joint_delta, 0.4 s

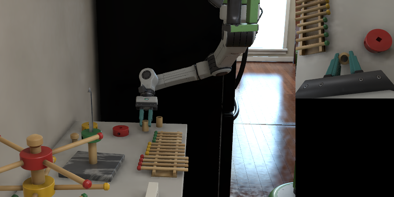R joints 108 61 -102 79 -80 78 -101, 619 -293 39, 21 56 -80, 94 -34 1, 27. Torso joints 453. Base. Camera 1017 1441 671, -22 -93 -28, -97 23 -1

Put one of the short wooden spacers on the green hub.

R457529521558518511586473 B500500500
